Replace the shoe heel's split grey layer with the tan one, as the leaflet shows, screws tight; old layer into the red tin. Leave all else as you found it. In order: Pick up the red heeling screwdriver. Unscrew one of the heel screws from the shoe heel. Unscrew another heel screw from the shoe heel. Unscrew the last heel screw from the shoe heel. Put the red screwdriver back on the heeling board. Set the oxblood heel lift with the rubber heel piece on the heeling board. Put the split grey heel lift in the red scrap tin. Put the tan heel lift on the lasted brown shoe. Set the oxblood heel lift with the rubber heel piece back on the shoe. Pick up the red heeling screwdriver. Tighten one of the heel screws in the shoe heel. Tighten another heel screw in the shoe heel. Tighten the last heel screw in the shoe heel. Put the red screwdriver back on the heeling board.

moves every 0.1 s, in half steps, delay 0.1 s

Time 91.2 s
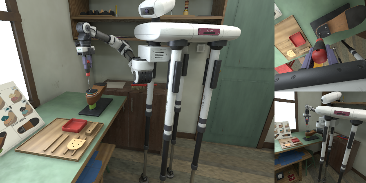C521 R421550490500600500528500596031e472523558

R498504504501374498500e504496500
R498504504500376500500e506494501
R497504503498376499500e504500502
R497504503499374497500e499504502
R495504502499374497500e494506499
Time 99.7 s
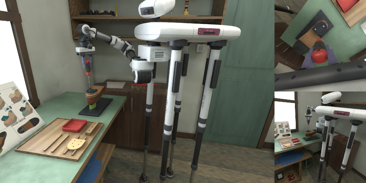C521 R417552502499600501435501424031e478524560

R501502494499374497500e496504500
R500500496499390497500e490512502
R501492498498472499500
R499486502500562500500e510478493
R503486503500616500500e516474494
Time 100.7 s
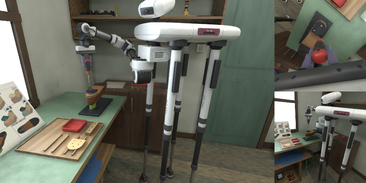C521 R417550502500600500414500450031e480521560

R504500500502628501500e502500501
R504500500502630501500e504500502
R505500498502630501500e502500501
R505500498500628500500e504500502
R503500497500628500500e504500502
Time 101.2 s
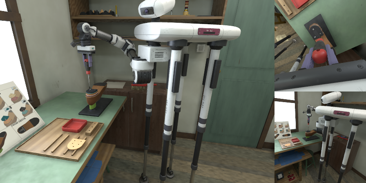C521 R418550502501600500417500556031e480521560

R502500496502628501500e502498501
R502500496502630501500e500500500
R502500496502630501500e497504501
R500500496500628500500e500500500
R500500496502628501500e498498499
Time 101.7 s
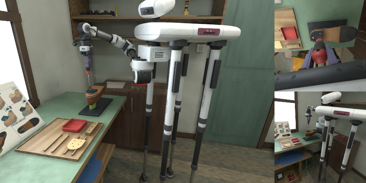C521 R419550501501600500514500599031e480521560

R498500495502628501500e497502501
R497498497502628501500e496504500
R496500498500628500500e498500499
R496500498500622500500e498500499
R498500499502580501500e496504500
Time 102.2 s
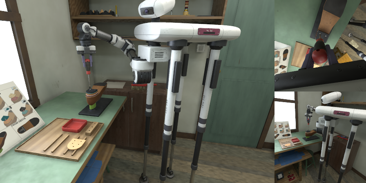C521 R418550500500600499595500531031e480521560

R498498499502534501500
R500498500500506500500
R500500500
hold
R500500500
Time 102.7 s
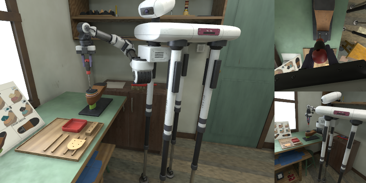C521 R418550500500600499600500507031e479522560

hold
R500500500
R498504499
R498510499
R500514500500492500500
R502510501500452500500
R504504502498404499500e490522507
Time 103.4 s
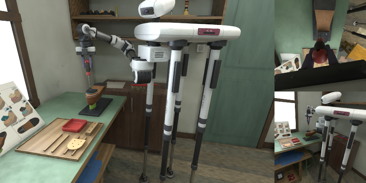C521 R418552500500600500599500511031e479523560

R503502503498376499500e500508504
R503502503498372499500e510494502
R503502503498372499500e504500502
R500502504498372499500e502502501
R498502504498370499500e499506502
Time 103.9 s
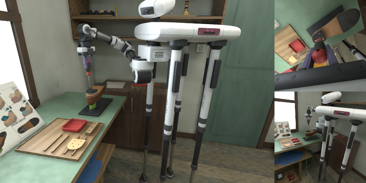C521 R419552501501600500539500592031e478525561

R498504504498370499500e502500501
R498504504500370500500e504496500
R497504503498372499500e501502503
R497504503498372499500e499504502
R495504502498372499500e499504502
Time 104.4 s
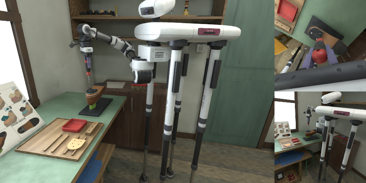C521 R418552502501600501434500575031e478524561

R495504502498372499500e502500501
R494504499498370499500e503496499
R494504499498370499500e498502499
R495504498498370499500e497506501
R495504498498372499500e502500501
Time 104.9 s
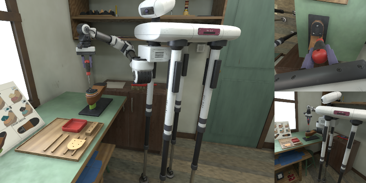C521 R417552502500600501404501474031e478524560

R495504496498372499500e503496499
R498504495498372499500e503496499
R498502495498370499500e497504501
R498500495498370499500e497504501
R500498496498388499500e490514502
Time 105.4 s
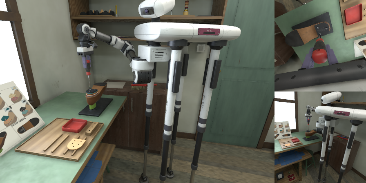C521 R417551501499600501482501402031e478524560

R501490498500470500500
R499484502499562502500e511478494
R500486504499618502500e516474494
R500494504500628500500e505492498
R502500505500628500500e500500500
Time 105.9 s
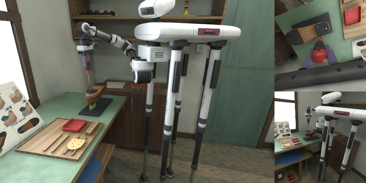C521 R417549501499600501463500407031e479521560

R503500503500628500500e502500501
R505500502502628501500e501502503
R504500502502628501500e502498501
R504500500502628501500e502500501
R504500500500630500500e502502501
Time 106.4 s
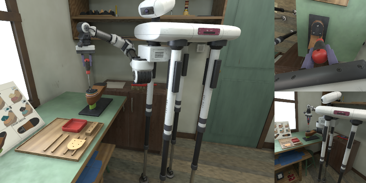C521 R417549502500600501400500492031e479521560

R505498498499630502500e502502501
R504498500502628501500e502500501
R503500497502628501500e501496498
R502500496500628500500e502498501
R502500496500628500500e500500500
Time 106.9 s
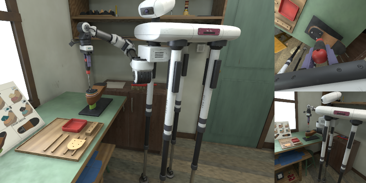C521 R418549502501600501440500580031e480521560

R502500496502628501500e500500500
R500500496502630501500e500500500
R498498495502630501500e497502501
R498500495500628500500e496504500
R497500497502628501500e498500499
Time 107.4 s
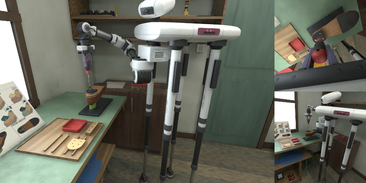C521 R418549501501600499555500583031e480521560

R497500497502630501500e500500500
R496498498502622501500e497504501
R498500499499578502500e497508503
R498500499500532500500
R500500500500506500500
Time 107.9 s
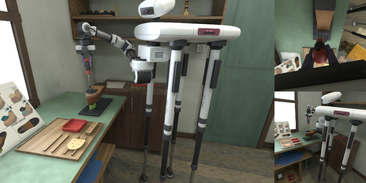C521 R418549500500600499600501508031e479522560

hold
hold
R500502500
R500504500
R500510500
R502516501500492500500
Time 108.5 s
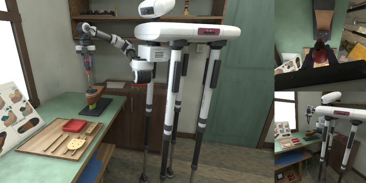C521 R418550500500600499600500507031e479522560

R504512502500452500500e493520506
R504506502500406500500e494514504
R504504502498378499500e497510503
R503504503498370499500e502502501
R503504503498370499500e504498500
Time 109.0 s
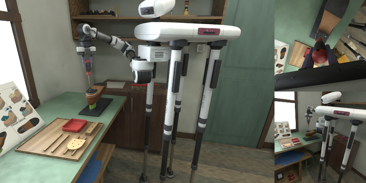C521 R418551500500600499583500557031e478525561

R500504504500370500500e500502500
R500504504500370500500e499504502
R498504505498370499500e499504502
R498504505498370499500e502500501
R497504503500370500500e503496499
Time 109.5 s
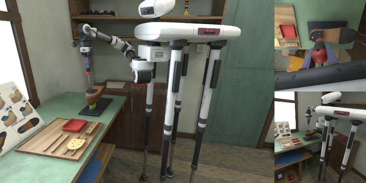C521 R419551502501600500485500599031e478525561

R497504503500370500500e497506501
R495504502500370500500e497504501
R495504502498370499500e500500500
R493504501498370499500e503496499
R494504499498370499500e503498499
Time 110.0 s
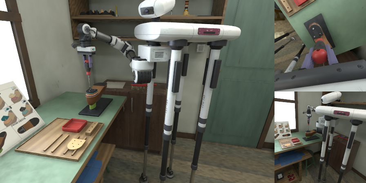C521 R418551502501600501405500530031e478524561

R495504498500368500500e501496498
R495504496500368500500e498500499
R495504496498370499500e500500500
R495504496498370499500e497504501
R498504495498370499500e495510502
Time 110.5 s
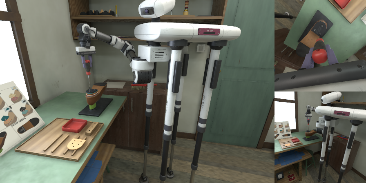C521 R417551502499600501432500427031e478524560

R498502495500370500500e495508502
R500498496500386500500e490514502
R501490498500468500500
R499484502500562500500
R500486504499618502500e517470492
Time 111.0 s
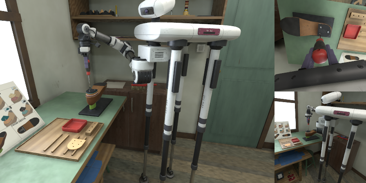C521 R417551501499600500513500401031e477525560

R502494505499628502500e507492499
R502500505499628502500e501504503
R502500505500628500500e497504501
R504500502500628500500e500500500
R504500502502628501500e500500500
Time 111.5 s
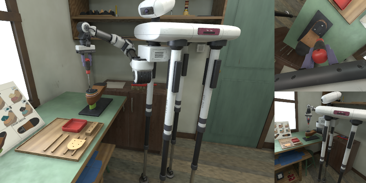C521 R417549502499600501419500441031e479521560

R505500502502628501500e503498499
R506500501500628500500e502500501
R505498498500630500500e502500501
R505498498500630500500e499502502
R503500497502628501500e500500500
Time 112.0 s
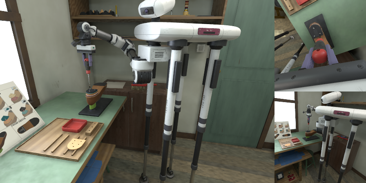C521 R418549502501600501411500546031e480521560

R503500497502628501500e500500500
R502500495502628501500e498502499
R501500494500630500500e500500500
R500500496500630500500e500500500
R499500497502628501500e499502502
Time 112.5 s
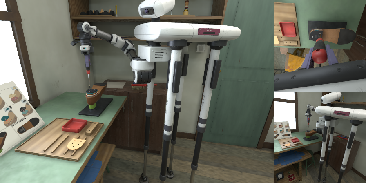C521 R419549501501600500491500600031e480521560

R497500497502628501500e501496498
R495500496502628501500e500498500
R497498497502630501500e498500499
R497498497501620503500e493508501
R496500498500580500500e493508501
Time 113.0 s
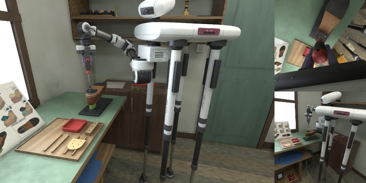C521 R418549500501600499591500541031e479521560

hold
R500500500500506500500
hold
hold
R500502500
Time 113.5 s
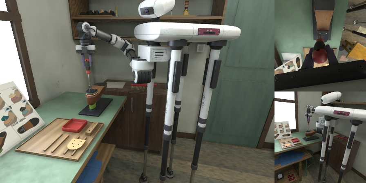C521 R418549500500600499600500507031e479522560

R499504502
R500510500
R500514500500492500500
R502512501500452500500e498510504
R504506502500406500500e494514504
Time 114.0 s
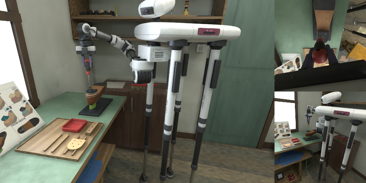C521 R418551500500600499600500509031e479523560

R504502502500378500500e494514504
R503502503500370500500e497506501
R500502504498370499500e504498500
R500502504498370499500e509492500
R500502504500370500500e500502500
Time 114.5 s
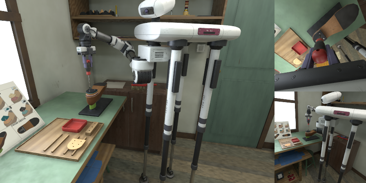C521 R419551501501600499550500587031e478525561

R500502504500370500500e499504502
R498502505500370500500e500500500
R496504505498370499500e502498501
R497504503498372499500e502500501
R495504502500372500500e497504501
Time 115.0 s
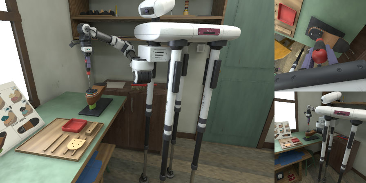C521 R418551502501600500443500582031e478524561

R495504502500370500500e497504501
R493504501498370499500e503496499
R494504499498372499500e507492499
R495504498500372500500e500500500
R495504496500372500500e495508502
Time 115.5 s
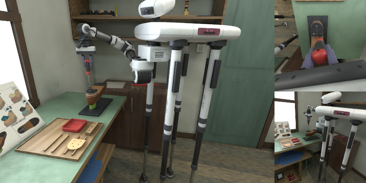C521 R417551502500600501401500485031e479523560

R495504496498370499500e497506501
R497504497498370499500e503496499
R497502497498370499500e500502500
R498500495500372500500e495508502
R498498495500388500500e484520502
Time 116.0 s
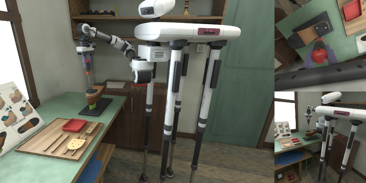C521 R417551502499600501471500404031e478524560

R499490497500470500500
R499484502500562500500e514472493
R500486504499618502500e518472495
R502494505499628502500e510488498
R502500505500628500500e504500502
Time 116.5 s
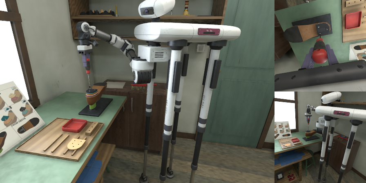C521 R416549501499600501474500404031e479521559

R503500503500628500500e504496500
R505500502502628501500e502500501
R505500502502628501500e499504502
R505500502500628500500e502502501
R504500500500628500500e502500501
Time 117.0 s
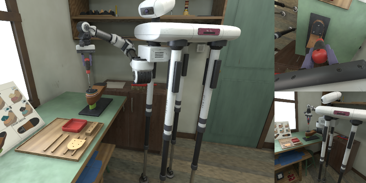C521 R417549502500600501402500481031e479521560

R505498498502630501500e502498501
R503498497502630501500e500500500
R503500497502628501500e502500501
R503500497500628500500e501504503
R502500496502628501500e502498501
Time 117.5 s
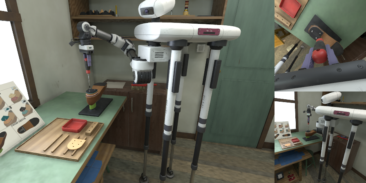C521 R418549502501600501440500580031e480521560

R500500496502630501500e500500500
R500500496502630501500e498500499
R500498496499628502500e502500501
R498500495499628502500e500500500
R497500497502628501500e496502500
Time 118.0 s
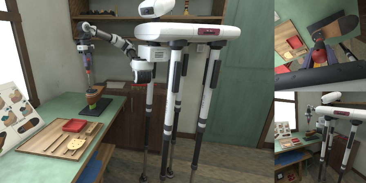C521 R418549501501600499546500589031e480521560

R495500496502628501500e495500498
R496500498500620500500e501496498
R498500499500580500500
R500498500500534500500
hold
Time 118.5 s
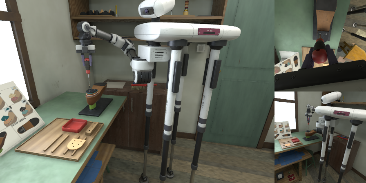C521 R418549500500600499600500510031e480520559

hold
R500500500500500500500
hold
R500504500
R500508500
R500514500
R500514500500474500500e488526508
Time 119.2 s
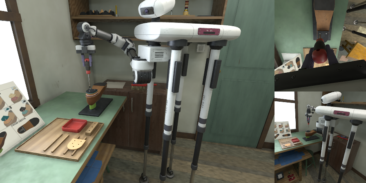C521 R418549500500600499600500507031e480520559

R502508501500426500500e484528506
R504504502498388499500e486526507
R503504503498372499500e496512505
R503504503498370499500e503504503
R500504504500370500500e504498500
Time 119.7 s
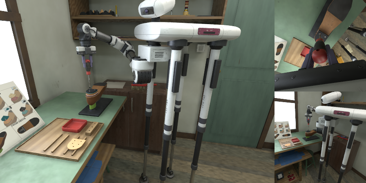C521 R418551501501600499575500566031e478525561

R500504504500370500500e504498500
R500504504500370500500e497506501
R498504505498370499500e499506502
R498504505498370499500e502500501
R496504505498370499500e507492499
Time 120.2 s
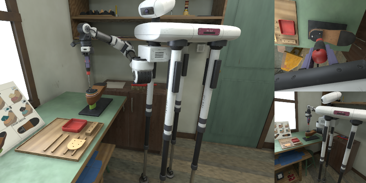C521 R419551502501600500474500597031e478525561

R497504503500370500500e502498501
R495504502500370500500e498502499
R493504501500370500500e497502501
R493504501498370499500e500500500
R494504499498370499500e503496499
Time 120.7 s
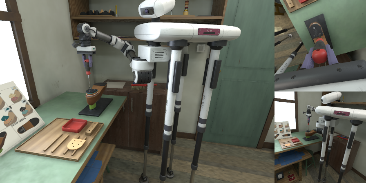C521 R418551502501600501402500519031e478524560

R495504498498370499500e498502499
R495504496500370500500e497504501
R495504496500370500500e500500500
R495504496498370499500e501496498
R498502495498370499500e497506501
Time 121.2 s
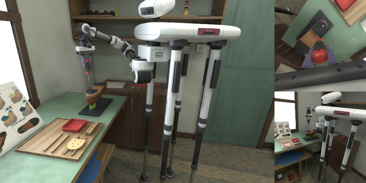C521 R417550502499600501440500420031e478524560

R498500495498370499500e495508502
R500494496500424500500
R500488500500520500500e509480495
R501486503501596503500e513478495
R501490507499624502500e508488497
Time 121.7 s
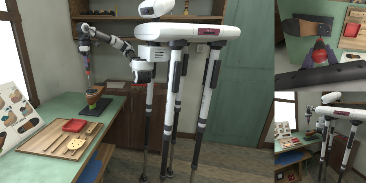C521 R416549501499600500505500400031e478523560

R502496505499628502500e500502500
R502500505500628500500e502500501
R503500503500628500500e500500500
R504500502500628500500e502498501
R505500502502628501500e502500501
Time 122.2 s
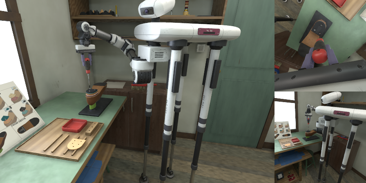C521 R417548502500600501413500450031e479521559

R506500501502628501500e500502500
R504500500502628501500e502500501
R505500498500628500500e502500501
R503500497500630500500e504496500
R504500495499630502500e502500501
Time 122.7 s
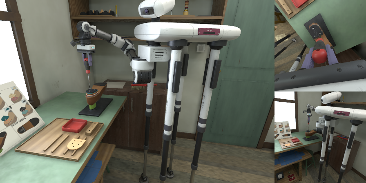C521 R418548502501600501417500556031e479521560

R502498496502628501500e499502502
R502498496502628501500e496504500
R500500496502628501500e498500499
R500500496502630501500e501496498
R500500496500630500500e500500500
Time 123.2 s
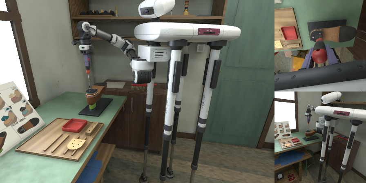C521 R418548501501600500514500599031e479521560

R498500495500630500500e496506500
R495500496500628500500e498500499
R495500498502628501500e498498499
R496498498502602501500e503494499
R498500499500554500500
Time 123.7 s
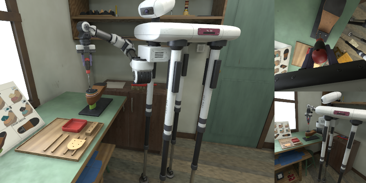C521 R418548500500600499595500531031e479521559

R500500500500516500500
hold
hold
R500500500
R500502500
R500510500
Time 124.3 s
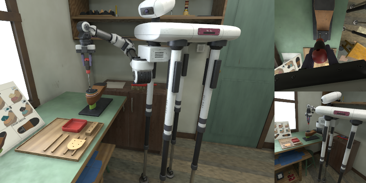C521 R418548500500600499600500507031e480520559

R502516501500494500500
R502512501500454500500e492520508
R504504502500408500500e489522506
R504502502500380500500e494514504
R503502503498376499500e506498501
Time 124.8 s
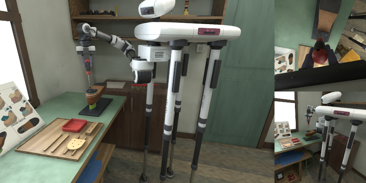C521 R418550500500600499593500536031e478523560

R502502505498374499500e506496501
R502502505500374500500e504500502
R500502504500374500500e499504502
R500502504500376500500e502500501
R498502505498376499500e504496500
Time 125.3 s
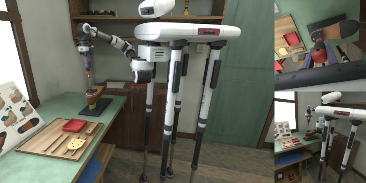C521 R419550501501600500511500599031e479524561

R498502505498376499500e502500501
R497502503500376500500e500500500
R497502503500376500500e500500500
R495502502500376500500e501496498
R495502502498376499500e495502498
